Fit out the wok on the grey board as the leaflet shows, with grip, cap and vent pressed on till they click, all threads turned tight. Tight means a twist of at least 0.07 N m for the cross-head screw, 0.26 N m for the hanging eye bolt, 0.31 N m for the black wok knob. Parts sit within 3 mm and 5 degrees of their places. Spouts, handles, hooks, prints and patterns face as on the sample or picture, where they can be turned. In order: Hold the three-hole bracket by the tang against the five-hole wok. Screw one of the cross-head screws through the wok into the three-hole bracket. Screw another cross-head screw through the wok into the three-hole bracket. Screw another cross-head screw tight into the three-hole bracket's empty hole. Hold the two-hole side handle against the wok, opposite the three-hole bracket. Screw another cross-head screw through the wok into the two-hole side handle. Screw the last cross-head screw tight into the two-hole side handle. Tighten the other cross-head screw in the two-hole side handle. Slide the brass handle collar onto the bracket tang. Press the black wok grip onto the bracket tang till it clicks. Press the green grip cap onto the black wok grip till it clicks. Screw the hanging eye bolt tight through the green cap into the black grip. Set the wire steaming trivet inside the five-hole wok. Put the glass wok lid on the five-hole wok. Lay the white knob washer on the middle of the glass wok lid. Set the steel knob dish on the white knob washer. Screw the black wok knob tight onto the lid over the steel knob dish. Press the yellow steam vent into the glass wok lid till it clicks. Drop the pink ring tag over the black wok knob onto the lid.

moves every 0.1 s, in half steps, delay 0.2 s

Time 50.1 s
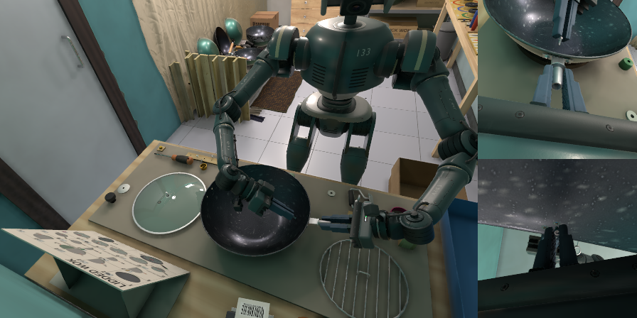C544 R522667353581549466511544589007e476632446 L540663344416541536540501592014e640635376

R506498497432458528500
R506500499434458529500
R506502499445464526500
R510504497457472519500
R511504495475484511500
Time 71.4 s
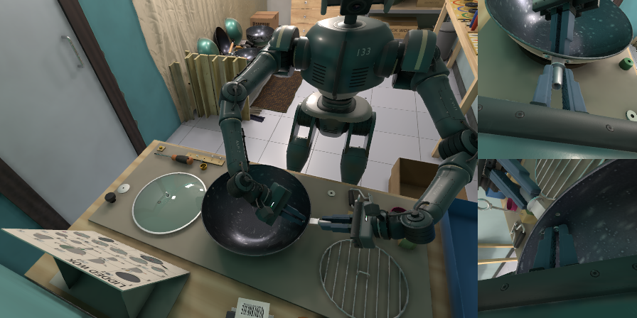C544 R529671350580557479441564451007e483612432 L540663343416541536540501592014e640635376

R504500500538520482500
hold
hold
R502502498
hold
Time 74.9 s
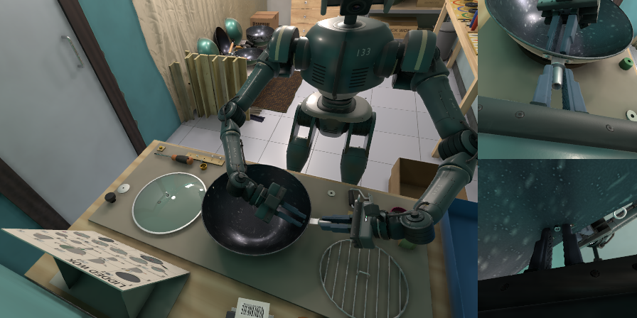C544 R529669348584533457553468579015e479639447 L540663343416541536540501592014e640635376

R504500504413450538500
R502502504413448538500
R502504504413448538500
R502506504413452538500
R502506502424458533500
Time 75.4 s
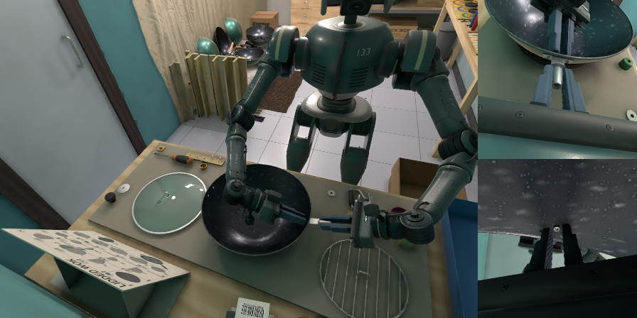C544 R530669350590534473507551586015e487639439 L540663344416541536540501592014e640635376

R500508500438466527500
R500506498464480516500
hold
R500504496498500502500
hold
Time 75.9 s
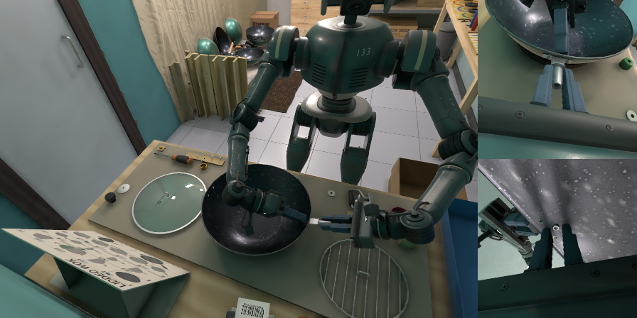C544 R530670351589541480471584545015e490636435 L540663343416541536540501592014e640635376

hold
R500502498500502502496
hold
R500502496500502500497
R502500496500502500497
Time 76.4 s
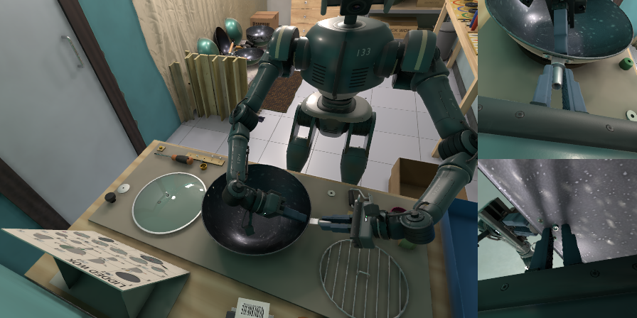C544 R530670351588542480470584545011e490635435 L540663343416541536540501592014e640635376

hold
R502502498500500500497
hold
hold
hold
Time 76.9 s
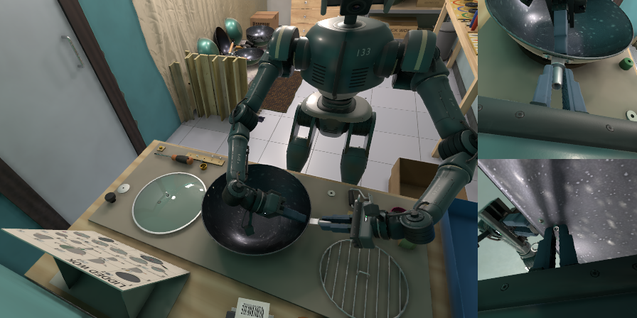C544 R530670351588542480470584544007e490635435 L540663343416541536540501592014e640635376

hold
R502502498504504496500
R502500498523516489500
R502500496547528479500
R503498494568540470500
R503498494583548465500e479512522
R501498494589552462500
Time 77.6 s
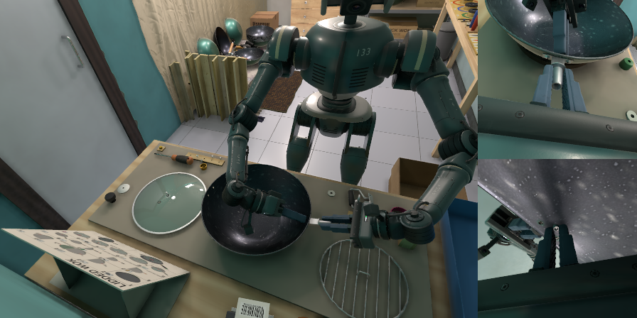C544 R530670350589539478481578560007e490636436 L540663343416541536540501592014e640635376

R501500494589552460500
R501500492589552460500
R499502492589552462500
R499504494589552462500
R499504494589552460500
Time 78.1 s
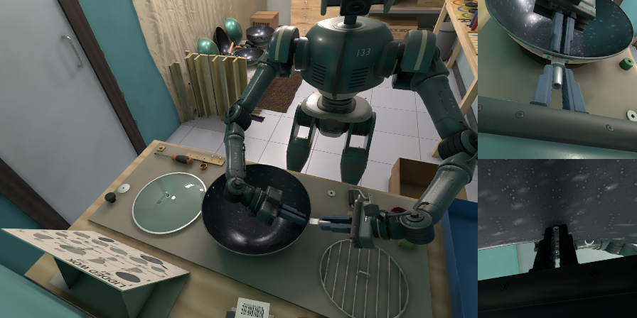C544 R530669349588531464535510593007e484640443 L540663343416541536540501592014e640635376

R499506494589552460500
R498508496591552462500e471466507
R498508496591552460500e474456501
R498508496591552460500
R498510498589552460500
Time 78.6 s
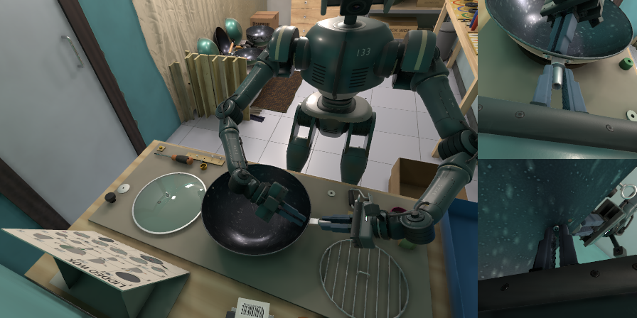C544 R529669348579537451559433544007e476636448 L540663343416541536540502592014e640635376

R498510498589552462500
R500510500589552462500
R500508500589552460500
R502508502589552460500
R502508502589550462500
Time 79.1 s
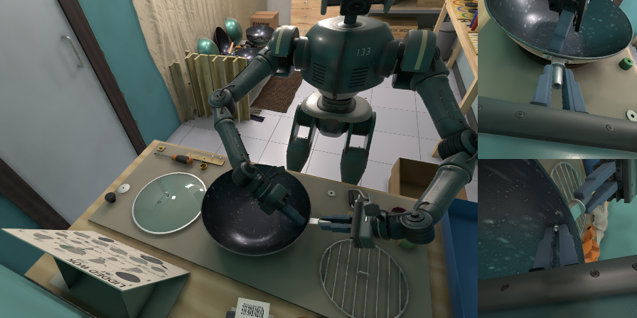C544 R528671348571551451530416455007e473623445 L540663343416541536540502592014e640635376

R504506502589550462500
R504506502591552462500
R504504502591552462500
R504504502589552462500
R506502503589552460500
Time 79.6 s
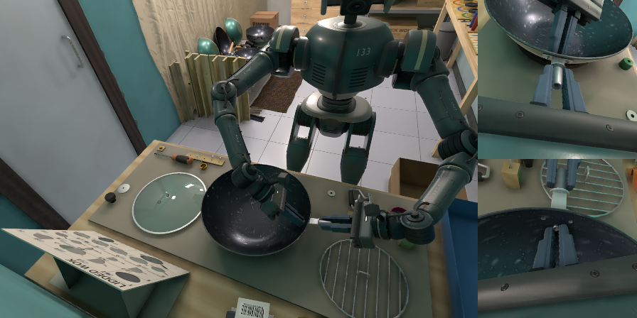C544 R528672349571561464473476407007e476613439 L540663343416541536540501592014e640635376

R506500503591552460500
R506500501591552462500
R506500501587550462500
R506498499576546467500
R504500498564538473500
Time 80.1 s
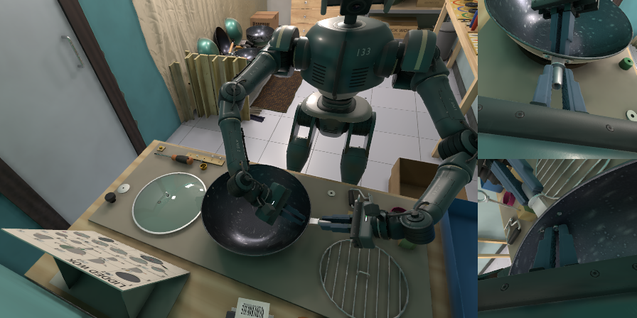C544 R529671351579558478442558443007e483612432 L540663343416541536540502592014e640635376

R504500498540522483500
hold
hold
hold
R502502496502502498508
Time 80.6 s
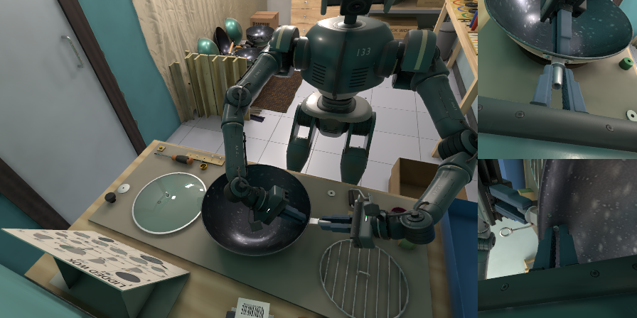C544 R530671351584551482447584490007e487615430 L540663343416541536540502592014e640635376

hold
hold
hold
R498508498489496505500
R498510498468484514500
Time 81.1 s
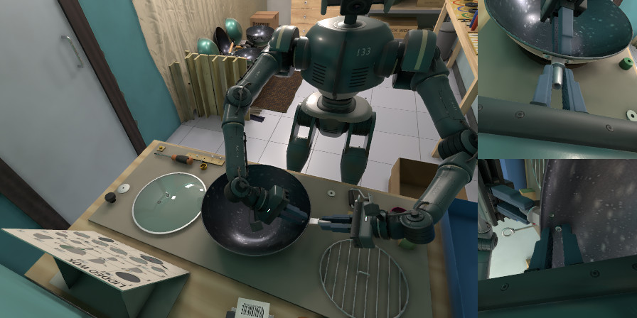C544 R530670351584551482447584491015e487615430 L540663343416541536540502592014e640635376

R496510498445470526500
R495508493428460532500e485482510
R495506489419456535500
R499504490417454537500
R501502492424458533500
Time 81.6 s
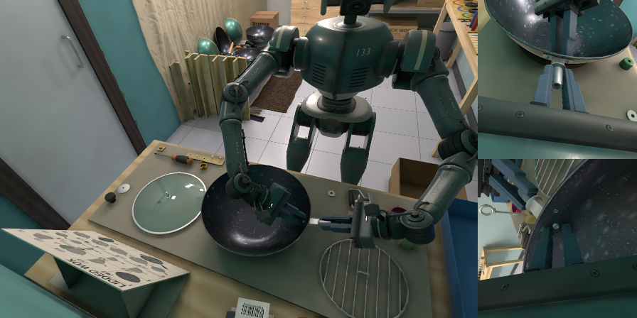C544 R529672351579558479442560446015e484613432 L540663343416541536540502592014e640635376

R503500492434462529500
R503500494453474519500
R502500496477488507500
R502500498494496501500
hold
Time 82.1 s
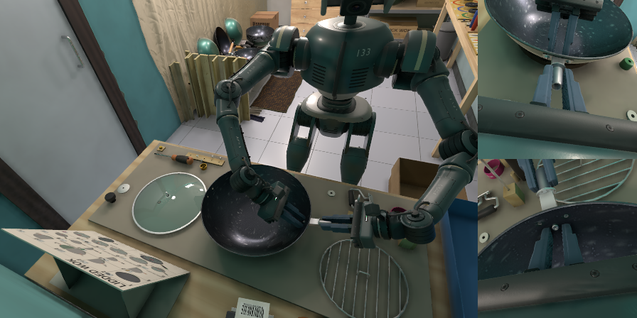C544 R529672349572562470457506410015e479611436 L540663343416541536540502592014e640635376

R502500500500500500500
hold
hold
R502498500500500500495
R504496500
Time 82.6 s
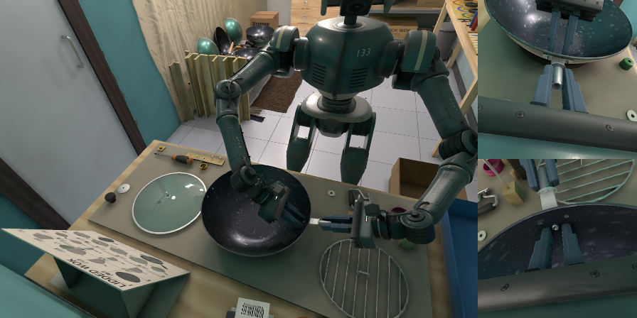C544 R529672349572562469458504409015e479612436 L540663343416541536540502592014e640635376

R502498500500500498497
R502498500502502496500
R502498500517510492500
R504498502534520486500
R504498502549528478497
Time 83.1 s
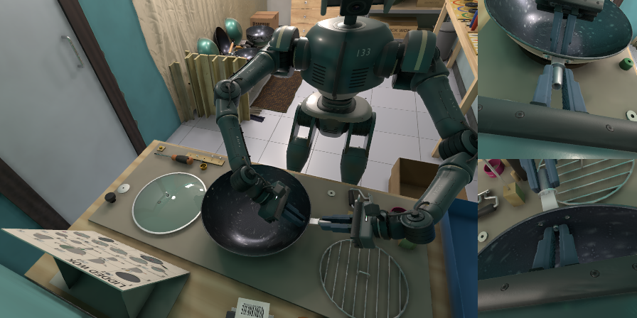C544 R529672350573562470457507410008e479611436 L540663343416541536540501592014e640635376

R504498502558534473500
R504498502562536471500
R504498502566538471500
R504498502566538471500
R504498502564536471500
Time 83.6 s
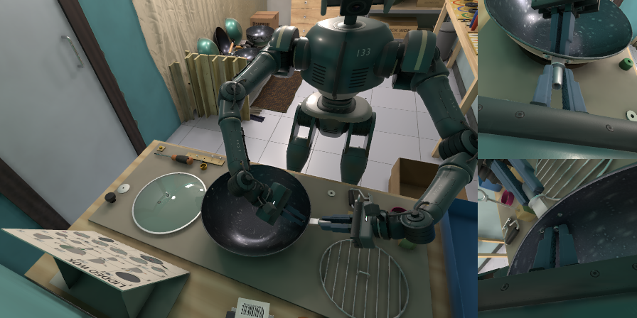C544 R529671350578559477442553439007e482612433 L540663343416541536540501592014e640635376

R504498500557532475500
R504498500547526479500
R504498500528516487500
hold
hold
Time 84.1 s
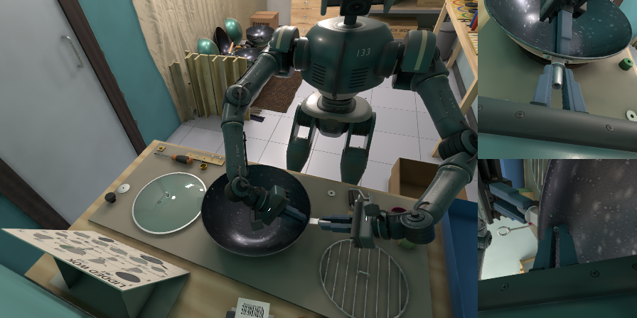C544 R530671350584552481446583488007e486614430 L540663343416541536540501592014e640635376

R502500500502500498508
hold
hold
hold
R500506500498498502500
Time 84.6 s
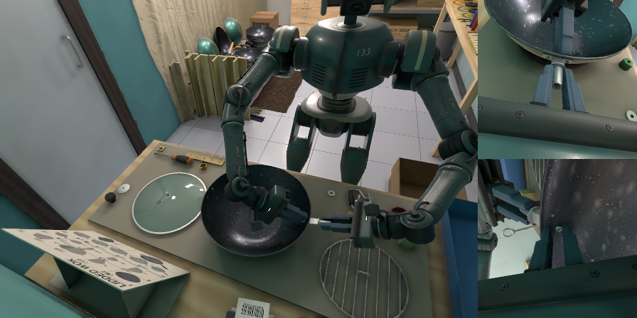C544 R530670351584551482447584491015e487614430 L540663343416541536540501592014e640635376

R498506500479488510500
R498508500455476519500
R496508498436464529500
R495506493423458535500
R497504490417454537500
R499504494417452535500e480488516
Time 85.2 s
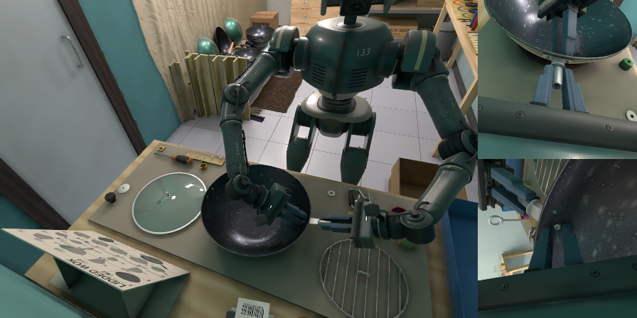C544 R530671351581555481442571461015e484613432 L540663343416541536540501592014e640635376

R501500494428458532500
R501500494443466525500
R500500496464480514500
hold
hold
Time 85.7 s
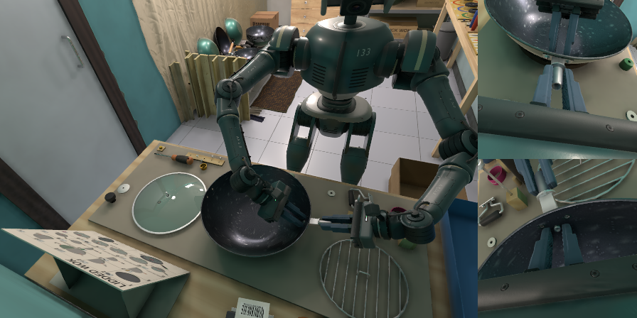C544 R529672350573562471455511411015e479611435 L540663343416541536540501592014e640635376

hold
R500500500500500500494
hold
R500502500500500500497
hold
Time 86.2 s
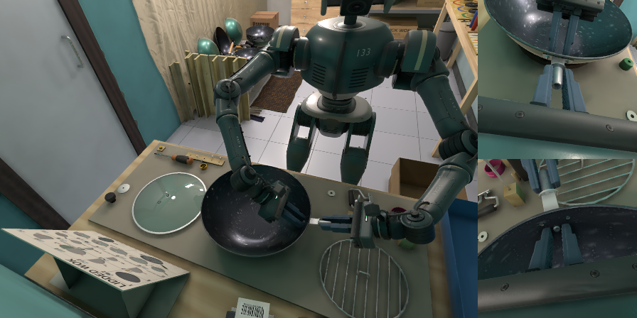C544 R529672350573561469458505409010e479611436 L540663343416541536540501592014e640635376

hold
R500502500502500500497
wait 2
R502502500508504497500
R502500500523514491500
R502500502540522483500
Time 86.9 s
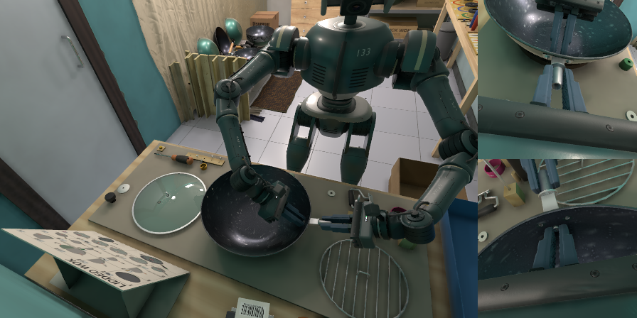C544 R529672349573562469458505410007e479611436 L540663343416541536540501592014e640635376

R504500502551528478500
R504500502557532477500
R504500502559536475500
R504500502557534477500
R504500502549528478500
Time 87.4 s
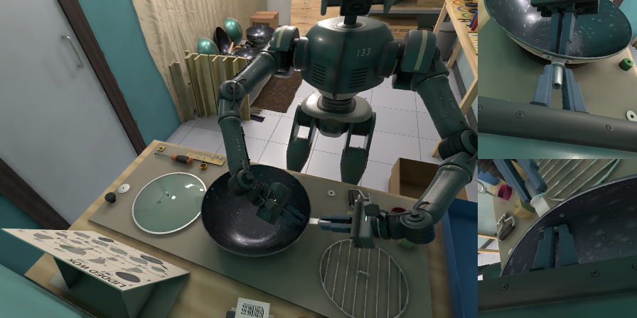C544 R529671350577560476444546431007e482611433 L540663343416541536540501592014e640635376

R504502502536518484500
R502502502
hold
hold
R502502502502500500512
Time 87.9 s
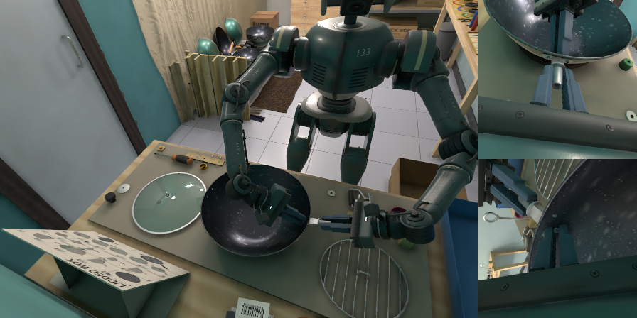C544 R529671350581556480441570459007e485612431 L540663343416541536540501592014e640635376

hold
R502504502502500500500
hold
hold
hold
R494504501
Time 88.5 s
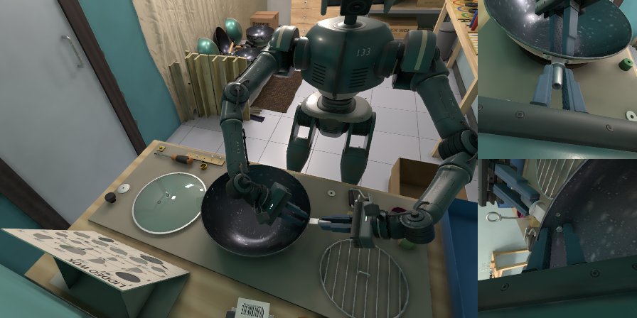C544 R530670351581555480442571460018e485612431 L540663343416541536540501592014e640635376

R485496504
R472482513498500504500
R461464524495496505500
R449454538490490513500
R441448556483484522500
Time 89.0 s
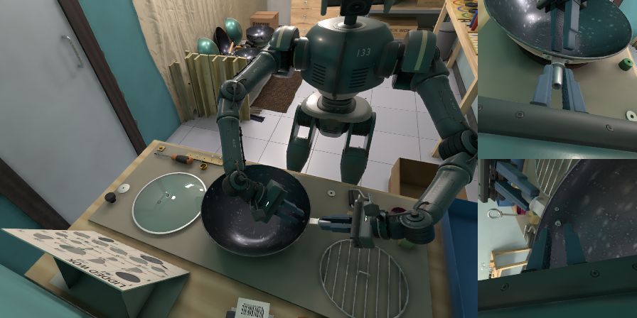C544 R526668352580556480441570459019e482610433 L540663343416541536540501592014e640635376

R431450570478478530500
R426462580480474532500
R422478581480472532500
R420488583482472530500
R417496587482472530500e465462576
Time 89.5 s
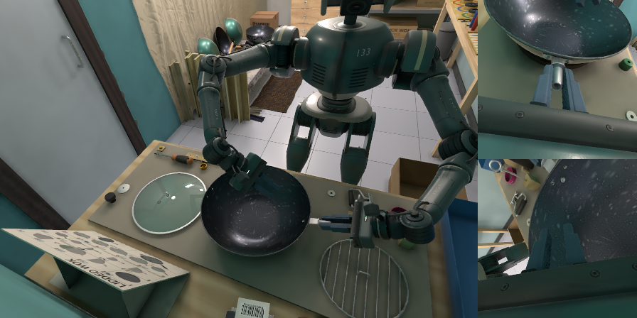C544 R509656369569571483437547439019e468594448 L540663343416541536540501592014e640635376

R417502587484470530500e467478579
R417504587486468531500e468496581
R418506585487468529500e472504581
R418504585489468529500e476512584
R415504587491468529500
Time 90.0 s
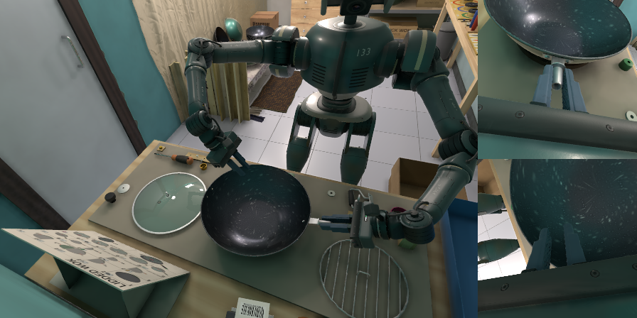C544 R487656392551585487447519417019e458588469 L540663344416541536540501592014e640635376

R415504587493466527500
R417504587495466528500
R417506587497464528500e493526574
R418508585497464528500e498528572
R416516585499464526500
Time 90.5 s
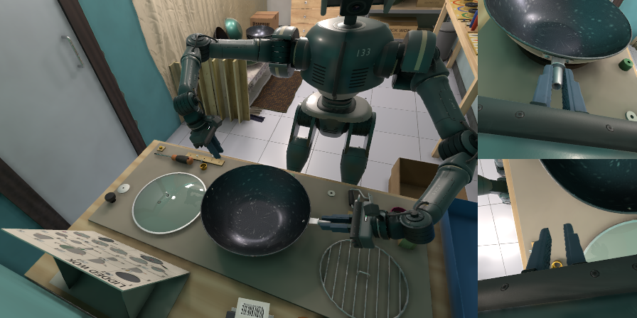C544 R465656415531595492472501404019e453591491 L540663344416541536540501592014e640635376

R418524583499464526500
R422538581501462526500
R427554576503462527500
R441564559503470523500
R461568540502480514500
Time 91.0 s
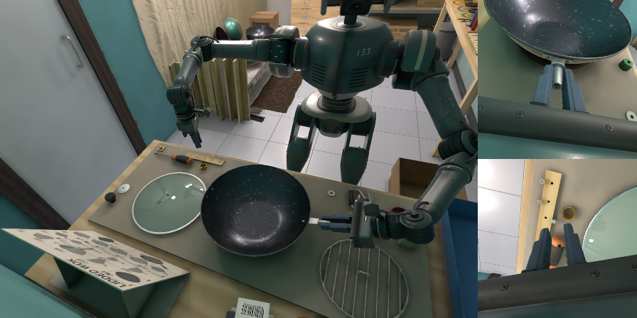C544 R443663437509600498507497400019e454598510 L540663344416541536540501592014e640635376

R480562520501488508500
R491546507
R498526500
hold
hold
